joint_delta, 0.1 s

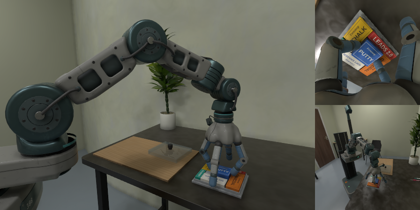R joints 3 -5 50 73 2 57 56, 710 6 40, 0 -2 -100, 57 -82 1, 51, tips 0 -35 157, 98 0 155, 0 35 157, -97 0 156. Torso joints 522. Camera 313 -456 355, 35 92 -17, 93 -36 -2

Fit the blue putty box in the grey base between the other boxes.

R500500502500501498500485t500505499i500500500m500493497r500500500
